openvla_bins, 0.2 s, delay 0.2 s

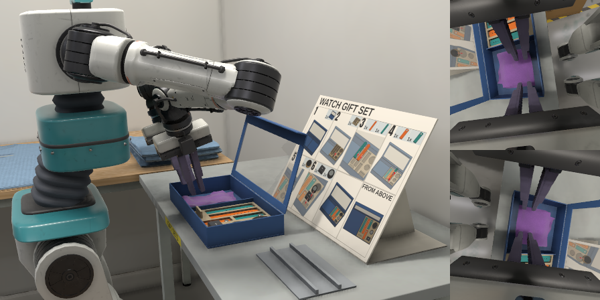R -71 94 1265, 20 84 50, 90 -36 24, 13. L -100 75 1345, 35 93 9, -90 36 -23, 13. Base. Camera 447, -4 -97 -23

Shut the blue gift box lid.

129 118 126 122 124 144 26 126 115 136 122 124 144 26 128 128 128
